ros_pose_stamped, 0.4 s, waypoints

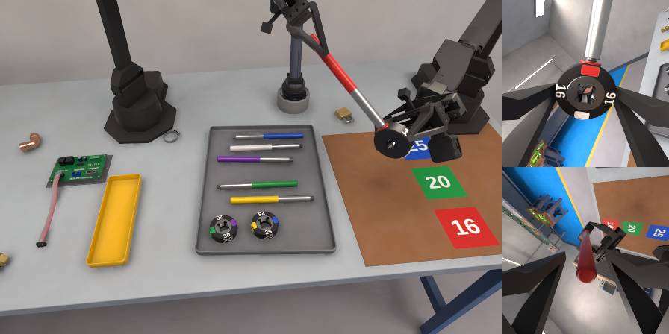R 343 -12 376, 52 60 -60, -83 20 -52, 48. L 443 111 256, 73 -68 4, -43 -51 -74, 59. Camera 839 -132 647, -67 -1 -75, 2 100 -2
right_pose: {position: {x: 0.3430, y: -0.0119, z: 0.3755}, orientation: {x: -0.632, y: 0.634, z: 0.033, w: 0.444}}
right_gripper: {position: 0.0480}
left_pose: {position: {x: 0.4433, y: 0.1106, z: 0.2564}, orientation: {x: -0.488, y: 0.494, z: -0.719, w: 0.033}}
left_gripper: {position: 0.0594}

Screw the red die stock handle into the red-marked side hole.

right_pose: {position: {x: 0.3413, y: -0.0114, z: 0.3751}, orientation: {x: -0.839, y: 0.316, z: -0.149, w: 0.417}}
right_gripper: {position: 0.0479}
left_pose: {position: {x: 0.4431, y: 0.1104, z: 0.2565}, orientation: {x: -0.488, y: 0.494, z: -0.719, w: 0.033}}
left_gripper: {position: 0.0492}
